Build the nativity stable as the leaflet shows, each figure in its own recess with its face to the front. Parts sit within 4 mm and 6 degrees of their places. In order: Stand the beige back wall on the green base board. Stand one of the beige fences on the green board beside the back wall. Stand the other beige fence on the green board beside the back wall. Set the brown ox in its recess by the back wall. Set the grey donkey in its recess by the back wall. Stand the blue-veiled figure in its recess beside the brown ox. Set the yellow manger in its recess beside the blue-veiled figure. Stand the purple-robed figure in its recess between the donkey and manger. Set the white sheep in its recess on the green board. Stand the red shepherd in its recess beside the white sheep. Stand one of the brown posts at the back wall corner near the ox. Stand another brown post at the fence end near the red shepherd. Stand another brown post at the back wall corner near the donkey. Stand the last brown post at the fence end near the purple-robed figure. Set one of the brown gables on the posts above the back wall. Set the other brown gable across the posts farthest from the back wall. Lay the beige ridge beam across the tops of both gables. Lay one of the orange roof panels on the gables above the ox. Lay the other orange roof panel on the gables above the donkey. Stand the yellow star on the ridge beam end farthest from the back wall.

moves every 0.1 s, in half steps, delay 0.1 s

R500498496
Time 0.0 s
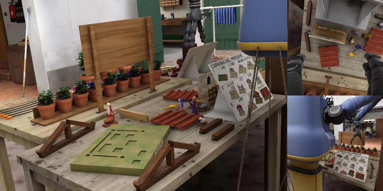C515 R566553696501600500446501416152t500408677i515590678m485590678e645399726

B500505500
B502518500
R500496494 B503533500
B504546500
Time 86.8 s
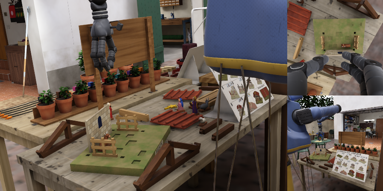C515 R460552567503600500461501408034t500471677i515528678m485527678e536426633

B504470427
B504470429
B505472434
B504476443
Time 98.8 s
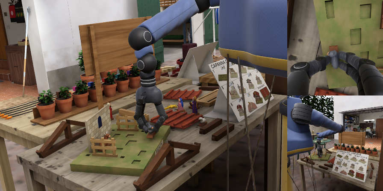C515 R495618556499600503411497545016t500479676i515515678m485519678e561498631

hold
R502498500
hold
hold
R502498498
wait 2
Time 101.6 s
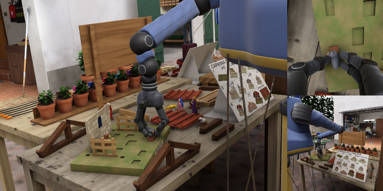C515 R495623556498600504411496545026t500474676i515521678m485524678e561501630

Rt500499500
hold
hold
R500486498
R500474498
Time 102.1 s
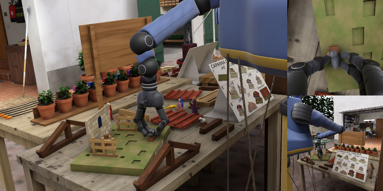C515 R495622556498600504411496545028t500473676i515524678m485524678e561501630

R500466498
R502466500
R502478500
R502492498
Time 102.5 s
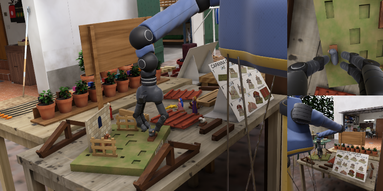C515 R495617556498600504411496545029t500473676i515525678m485524678e561497631

hold
hold
Rt500490500
Rt500486502
Rt500486502
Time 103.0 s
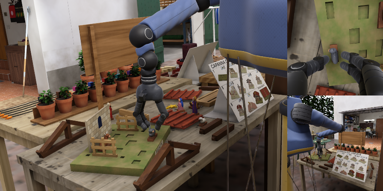C515 R495616556498600504411496545031t500471676i515525678m485524678e561497632

Rt500486501
Rt500486500
Rt500486500
Rt500486499
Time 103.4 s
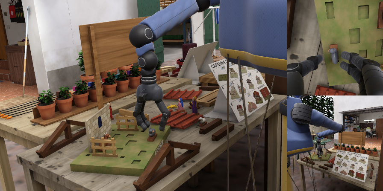C515 R495616556498600504411496545050t500452678i515525678m485524678e561497632

Rt500486499
Rt500487498
Rt500490499
Rt500493499
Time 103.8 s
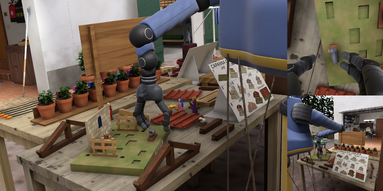C515 R495616556498600504411496545067t500435677i515525678m485524678e561497632

Rt500495500
Rt500496500
R500494498t500496500
R502490498t500496500
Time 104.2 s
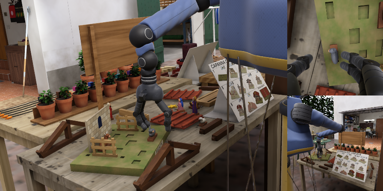C515 R495616556498600504411496545075t500427676i515525678m485524678e561497632

hold
Rt500498500
R500498500
hold
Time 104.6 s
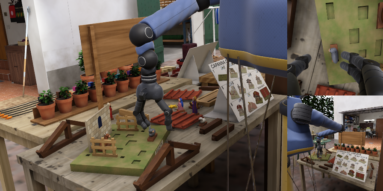C515 R496615556498600504411496545079t500423676i515525678m485524678e561496632

hold
R500488498e500486502
R502472498e500470502
R502456498e502458502
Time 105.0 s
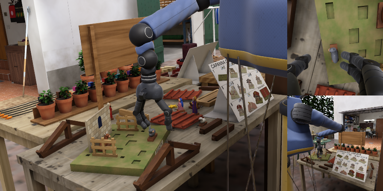C515 R495614556498600504411496545079t500423676i515525678m485524678e561495632

R502446498e502452504
R500450498e502456504
R500458498e502462502
R500460498e504464502
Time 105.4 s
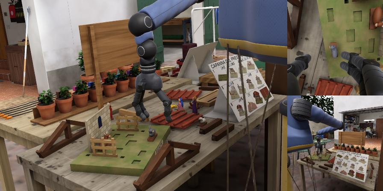C515 R495604556498600504411496545079t500423676i515525678m485524678e561486632

R502466500e504464500
R502480500e504478502
Re502492502
hold
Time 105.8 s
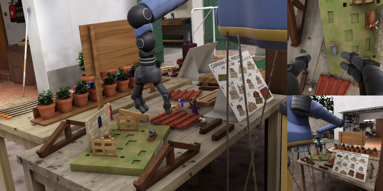C515 R495598556498600504411496545079t500423676i515525678m485524678e561479632

R500496498
hold
hold
B500500508
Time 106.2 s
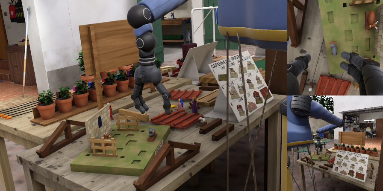C515 R495598556498600504411496545079t500423676i515525678m485524678e561479632

B500501524
B500501542
B500501554
B500502559
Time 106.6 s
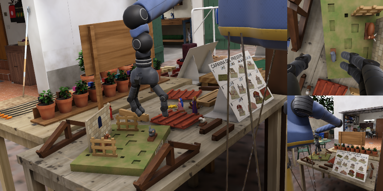C515 R491598546497600504407496538079t500423676i515525678m485524678e552479628

B500502556
B500502545
B500501527
hold
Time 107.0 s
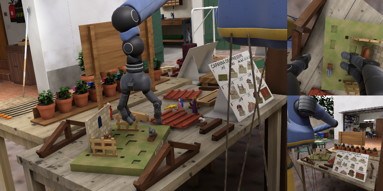C515 R483598527497600504403496524079t500423676i515525678m485524678e531479617

hold
hold
hold
hold
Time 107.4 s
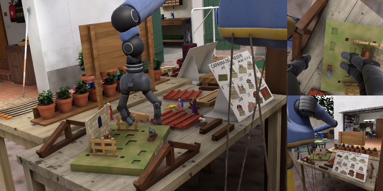C515 R484598527497600504403496523079t500423676i515525678m485524678e529479615

R502496502500490500500
R505494510500480500500
R509496517500466498500
R511498521500456498500
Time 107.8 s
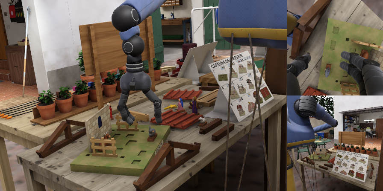C515 R484597528497600503401496513079t500423676i515525678m485524678e529478616

R514500527500448498500
R516502531500444498500e512476525
R516502533500442498500e512472525
R514502533500442498500e514474527
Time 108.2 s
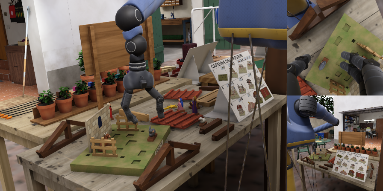C515 R487598534498600502403498475079t500423676i515525678m485524678e531473621

R516502537500442498500e516474529
R516502537500442498500e516472529
R516502535498442498500e516470527
R514502535498442498500e516474525
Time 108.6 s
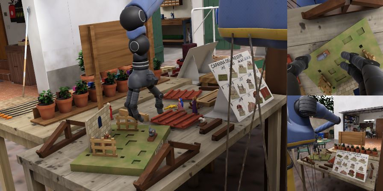C515 R490599542499600501423500437079t500423676i515525678m485524678e534467626

R514502531498444498500
R514504527500446498500
R511504523500452498500
R509510517498462500500
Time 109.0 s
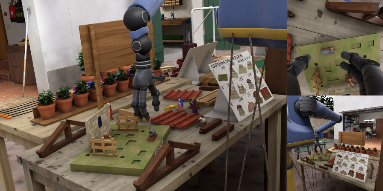C515 R493600548500600500454500411079t500423676i515525678m485524678e537462631

R505518514500474500500
R502524506500484500500e511526509
R502518500e508530505
hold
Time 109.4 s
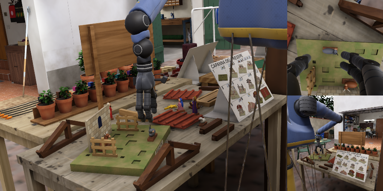C515 R494605551501600499470499405079t500423676i515525678m485524678e539464633

hold
hold
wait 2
R498498496
hold
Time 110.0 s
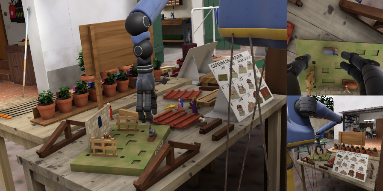C515 R494605551500600499470499405079t500423676i515525678m485524678e539464633

hold
hold
R502516498
R502534500
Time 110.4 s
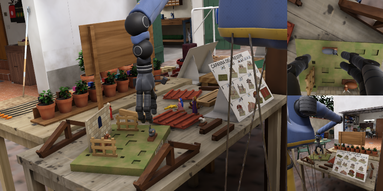C515 R493605551500600499470499405079t500423676i515525678m485524678e539465633

R502546500
R502546500e514556503
R502546498e522572507
R502546500e520564505
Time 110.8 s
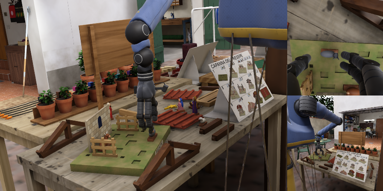C515 R494613551501600499470499405079t500423676i515525678m485524678e540472632

R502538500e510538499
R502526498
R502512496
hold
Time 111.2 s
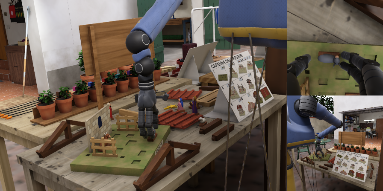C515 R494622551501600499470499405079t500423676i515525678m485524678e542482632

hold
Rt500511501i500494500m500495501
Rt500516503i500489497m500489497
Rt500516502
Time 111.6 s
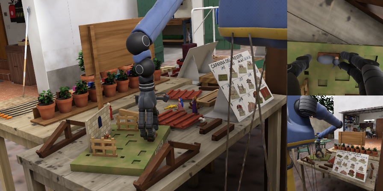C515 R494622551500600499470499405071t500429677i515522678m485522678e542482632

R500498498t500514501i500490496m500490496
Rt500510500i500490496m500490496
Rt500508499i500490496m500490496
Rt500506498i500490495m500490495
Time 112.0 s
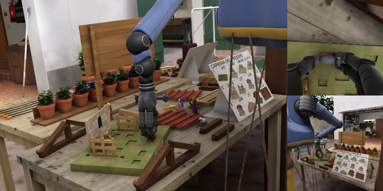C515 R494622551500600499470499405042t500445679i515509674m485509673e542482632

Rt500507498i500490495m500490495
Rt500509499i500490495m500490495
Rt500512499i500490495m500491495
Rm500491495
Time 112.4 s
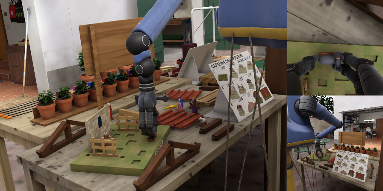C515 R494622551500600499470499405037t500444677i515505672m485503670e542482632

Rm500491495
R500496498m500491494
R500488498
R500478498
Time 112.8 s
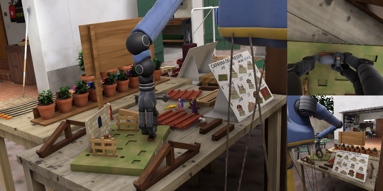C515 R494621551500600499470499405035t500445677i515505671m485500668e542482632

R500470498
R500468498
R502478500
R502490498
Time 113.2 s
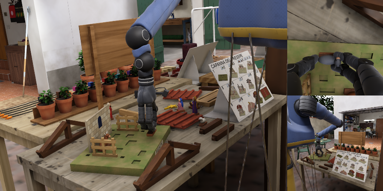C515 R494616551500600499470499405035t500445677i515505671m485499668e542479633

hold
hold
R488478503502502500500
R470456508504502500500
R445436516e482448493
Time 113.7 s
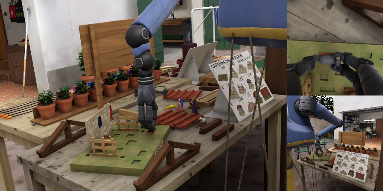C515 R492613552500600500469500405035t500445677i515505671m485499668e541475633

R427426523504502500500e477440487
R414416528504502500500e477436485
R412414528504502498500e477438481
R414424530504502498500e477446477
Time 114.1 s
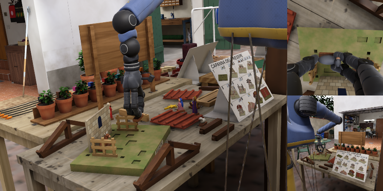C515 R479600556500600502468502405035t500445677i515505671m485499668e537466631

R418440527504502500500e474460472
R427472523504500500500e476478467
R437502520504500500500
R459542513
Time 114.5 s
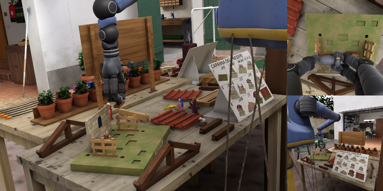C515 R462588562502600504467504406035t500445677i515505671m485499668e532456625

R480576507504502502500
R494596502
R500602500
R504592500e507588488
